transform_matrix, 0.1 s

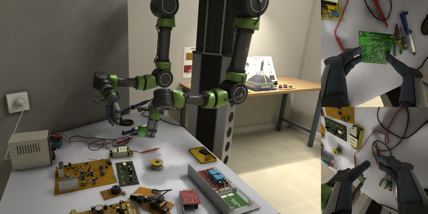R 437 -212 103, 13 44 -89, -17 -87 -46, 17, tips 0 -18 145, 12 16 146, -12 16 147. L 353 -72 75, -5 -35 -94, -68 -68 29, 54, tips 0 34 145, 12 -37 147, -12 -37 147. Base. Camera 1146 644 543, -73 -60 -31, -64 77 2
right matrix: 0.977 -0.170 0.132 0.437 -0.212 -0.872 0.441 -0.212 0.040 -0.459 -0.888 0.103; gripper: 0.017; thumb: 0.000 -0.018 0.145; index: 0.012 0.016 0.146; middle: -0.012 0.016 0.147
left matrix: 0.735 -0.676 -0.051 0.353 -0.648 -0.679 -0.346 -0.072 0.199 0.288 -0.937 0.075; gripper: 0.054; thumb: 0.000 0.034 0.145; index: 0.012 -0.037 0.147; middle: -0.012 -0.037 0.147
base: 0.000 0.000 0.000

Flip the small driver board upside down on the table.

right matrix: 0.963 -0.098 0.253 0.442 -0.175 -0.936 0.305 -0.237 0.207 -0.338 -0.918 0.117; gripper: 0.018; thumb: 0.000 -0.018 0.146; index: 0.012 0.017 0.146; middle: -0.012 0.017 0.147
left matrix: 0.676 -0.731 -0.086 0.348 -0.734 -0.660 -0.159 -0.078 0.059 0.171 -0.984 0.063; gripper: 0.039; thumb: 0.000 0.019 0.142; index: 0.012 -0.023 0.145; middle: -0.012 -0.023 0.144
